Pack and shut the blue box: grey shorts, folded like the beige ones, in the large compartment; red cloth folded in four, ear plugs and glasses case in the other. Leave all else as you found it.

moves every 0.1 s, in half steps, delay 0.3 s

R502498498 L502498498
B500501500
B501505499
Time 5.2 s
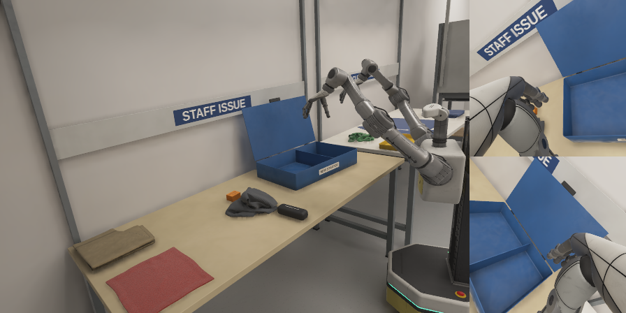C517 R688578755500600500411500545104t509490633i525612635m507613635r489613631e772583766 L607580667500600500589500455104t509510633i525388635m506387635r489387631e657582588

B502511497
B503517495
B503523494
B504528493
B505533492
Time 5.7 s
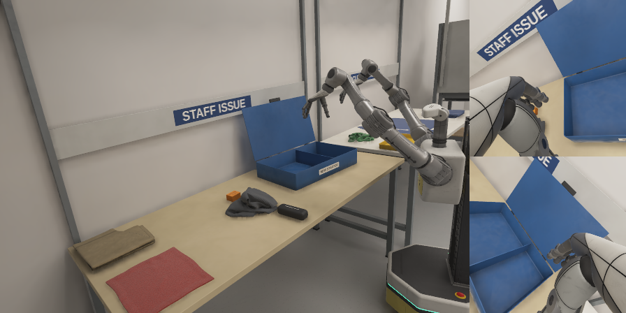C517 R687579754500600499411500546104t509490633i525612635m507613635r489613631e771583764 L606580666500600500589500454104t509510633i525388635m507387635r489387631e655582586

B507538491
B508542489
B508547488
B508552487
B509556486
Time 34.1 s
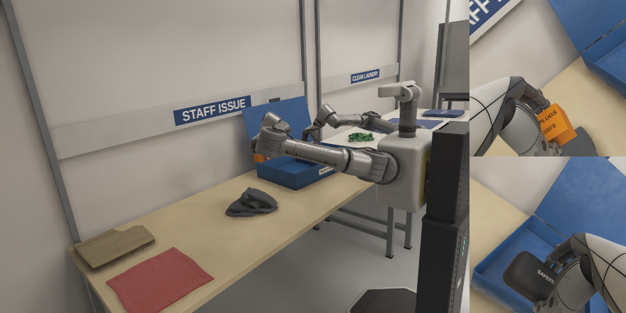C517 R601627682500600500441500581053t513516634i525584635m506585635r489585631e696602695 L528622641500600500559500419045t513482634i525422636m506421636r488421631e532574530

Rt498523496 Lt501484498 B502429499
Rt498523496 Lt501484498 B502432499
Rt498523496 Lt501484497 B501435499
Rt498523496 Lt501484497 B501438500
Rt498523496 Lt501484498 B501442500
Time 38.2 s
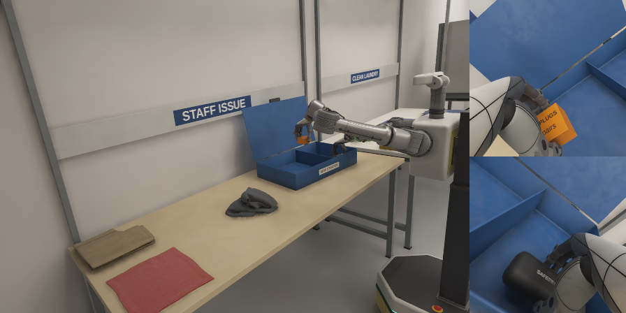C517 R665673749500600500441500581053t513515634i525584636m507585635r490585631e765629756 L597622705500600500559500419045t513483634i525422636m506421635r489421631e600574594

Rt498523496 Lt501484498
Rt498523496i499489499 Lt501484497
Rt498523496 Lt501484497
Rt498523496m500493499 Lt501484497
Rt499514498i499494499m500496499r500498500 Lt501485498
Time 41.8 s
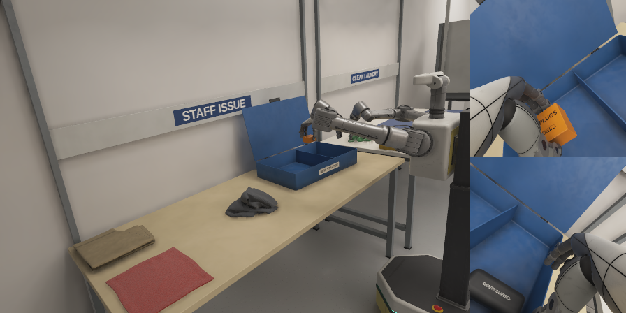C517 R679640760499600500441500581073t511507634i525595636m507596635r489596631e780609759 L610626722500600499559499419045t513482634i525422636m507421635r489421631e603576614

R548470530 L553536550
R547474528 L551542548
R544474529 L551548548
R541476527 L550552544e533534561
R541480525 L550558542e535536559
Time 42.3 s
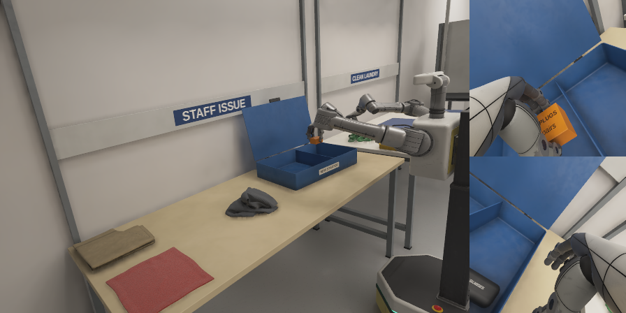C517 R693631770500600500441500581073t511507634i525595636m507596635r489596631e795602757 L624634738500600499559500419045t513482634i525422636m507421635r489421631e610580632

R537482524 L547560539e534540555
R527486518 L538552530
R520492511 L526538520
R511494502 L512518510
hold
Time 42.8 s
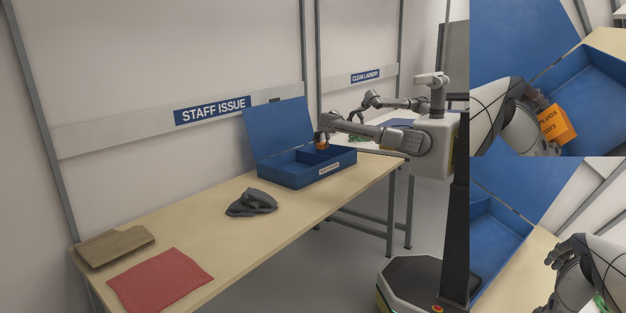C517 R704625778500600500441500581073t511507634i525595636m507596635r489596631e806598754 L638649751500600499559499419045t513482634i525422636m507421635r489421631e618588647

L499498496
hold
R500498498
hold
L500508498
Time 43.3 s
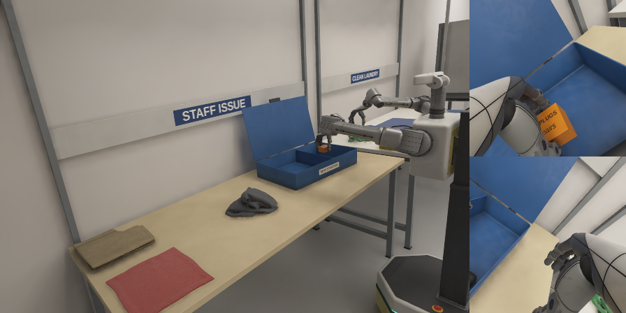C517 R706624780500600500441500581073t511507634i525595636m507596635r489596631e808597754 L641654754500600500559500419045t513482634i525422636m507421635r489421631e620592651

L500526498
L500550498
L498566498e504540510
L498572498
L500564498
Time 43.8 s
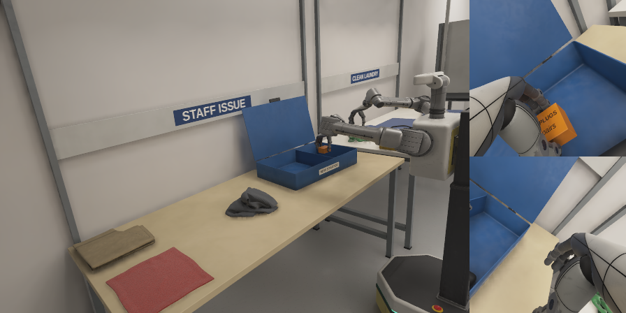C517 R706625780500600500441500581073t511507634i525595636m507596635r489596631e809597754 L641657754500600500559500419045t513482634i525422636m507421635r489421631e620594651

L501554496
L501544496
L499534496
L500524498
L502514498
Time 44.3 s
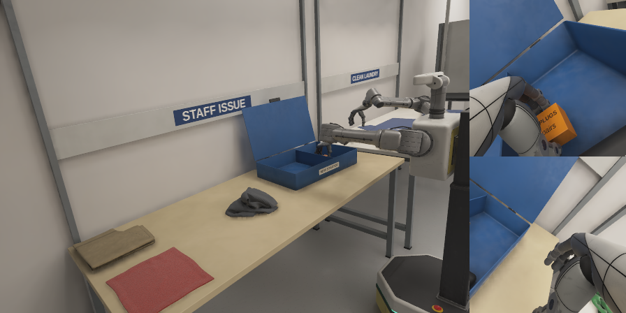C517 R706625780500600500441500581073t511507634i525595636m507596635r489596631e808597754 L641674754500600500559500419045t513482634i525422636m507421635r489421631e621604652

hold
L499498496
hold
hold
hold
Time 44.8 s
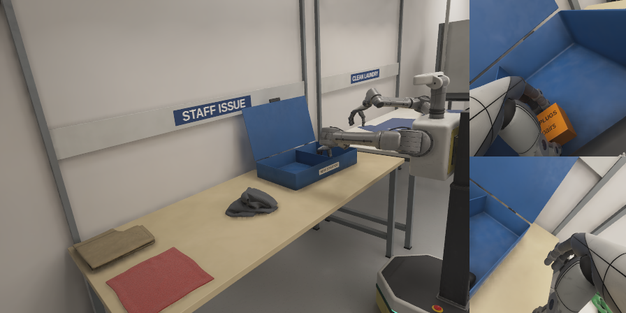C517 R706625780500600500441500581073t511507634i525595636m507596635r489596631e808597754 L641680755500600500559500419045t513482634i525422636m507421635r489421631e621609653

hold
L499496496
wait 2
L500498498
hold
Lt502488498i499507498m500504499
Lt501496500i500502500m500501500r500501500
Lt500501500i500499500m500499500r500499500
hold
Li500499500m500499500r500499500
Lt500501500i500499500m500499500r500499500
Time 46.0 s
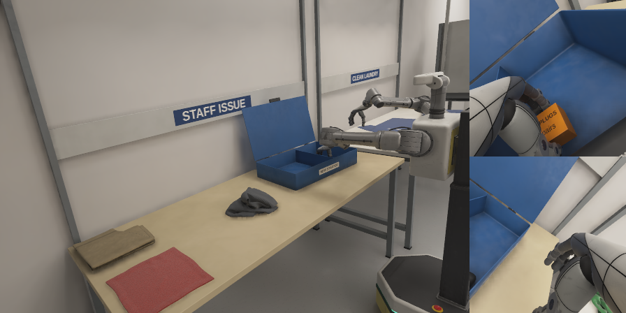C517 R706625780500600500441500581073t511507634i525595636m507596635r489596631e808597754 L641680754500600500559500419045t513483634i525422635m507421635r489421631e621609652

Lt500503500i500497500m500497500r500497500
Lt499506500i500492500m500493500r500492500
Lt499507500i500491500m500492500r500491500
hold
Lt500503499
Lt500501499
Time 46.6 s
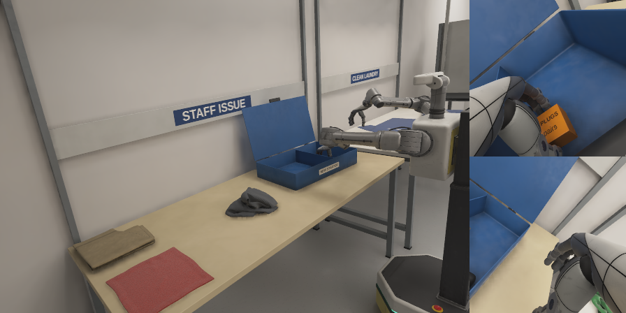C517 R706625780500600500441500581073t511507634i525595636m507596635r489596631e808597754 L641680754500600500559500419058t512488634i525414636m507415636r489414632e621609652

Lt500499500
Lt500499500
Lt500499500
Lt500498500
Lt500498500
L499496496t500498500
L499482496e502484502
L500462498m500499500
L500440500
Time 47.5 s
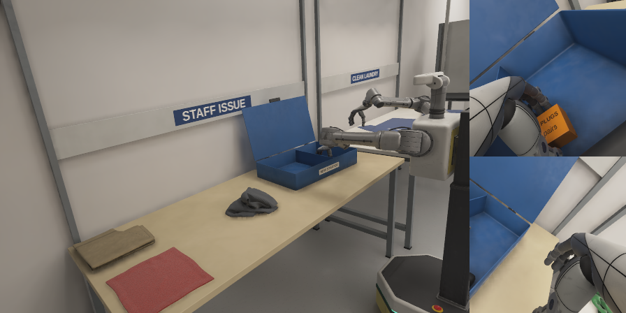C517 R706625780500600500441500581073t511507634i525595636m507596635r489596631e808597754 L641680754500600500559500419063t512489634i525410636m507411636r489410632e621609652

L500426498r500499500
L500418498
L500420498e504452497
L500432498
L500450498
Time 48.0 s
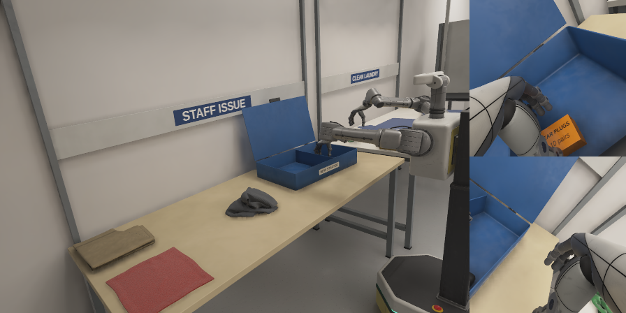C517 R706625780500600500441500581073t511507634i525595636m507596635r489596631e809597754 L640669755500600500559500419062t512488634i525410636m507410636r489410632e620601652

L500472498
hold
hold
hold
R502492487500498500500 L495484485
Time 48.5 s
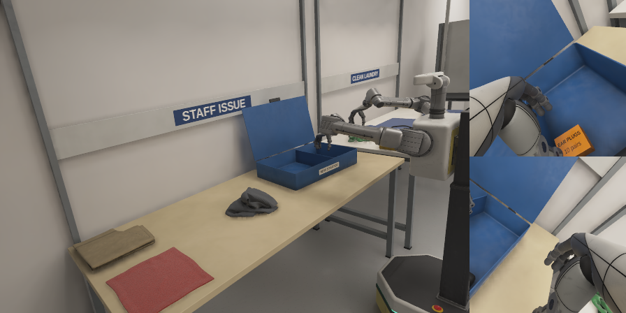C517 R706624780500600500441500581073t511507634i525595636m507596635r489596631e808597754 L640654755500600500559500419062t512488634i525410636m507410636r489409632e621592651

R504486477500494500500m499499501r500499500 L491466471500502500500
R506480464500492500500i500499500 L486444456500504500500
R509476458500490500500t500501500i500500499m500499500 L482432444500504500500e471456452
R509476456500488500500t500503500i500501500r500499500 L481428438500506500500e470454446
R507476458500488500500t500508500i500498500m500498499r500499500 L483432436500506498500e472458442
R505478461500488498500t500502500i500498500m500499500 L482440432498506498500
